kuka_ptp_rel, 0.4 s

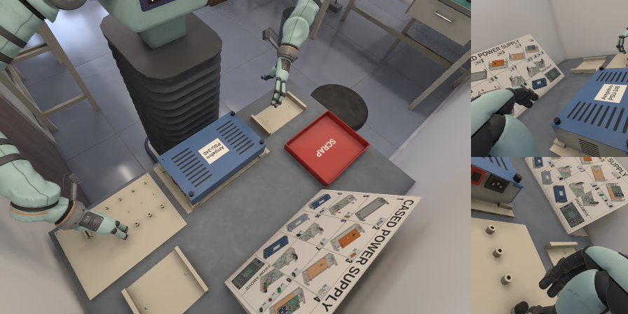R joints 7 71 -22 86 110 -43 -31, 430 -458 58, 6 4 -100, 86 50 7, 22, tips 13 23 105, 18 57 105, 3 57 105. L joints 72 74 -101 125 -1 -12 117, 377 122 153, -12 -49 -86, -84 52 -18, 81, tips 13 31 88, 18 -110 90, 3 -111 91. Torso joints 321. Base. Camera 699 -352 731, -31 37 -88, 65 75 8

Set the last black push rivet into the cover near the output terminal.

R: PTP_REL {A1 0.19, A2 -3.28, A3 -0.06, A4 -3.08, A5 -0.01, A6 0.25, A7 -3.50}
R: GRIP(21.8)
